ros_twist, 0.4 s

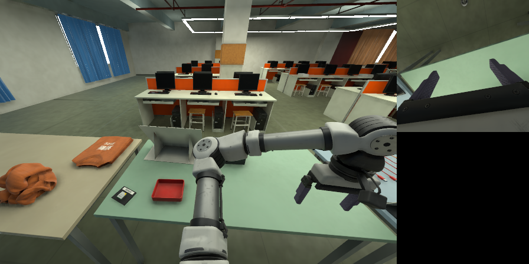R 535 -295 309, 0 0 -100, 0 100 0, 110. Base. Camera 258 15 671, 85 14 -51, 16 -99 0

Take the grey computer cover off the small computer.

twist: {linear: {x: 0.000, y: 0.000, z: 0.000}, angular: {x: 0.00, y: 0.00, z: 0.00}}
gripper: {position: 0.110}
cmd_vel: {linear: {x: 0.143, y: -0.186}, angular: {z: 0.262}}
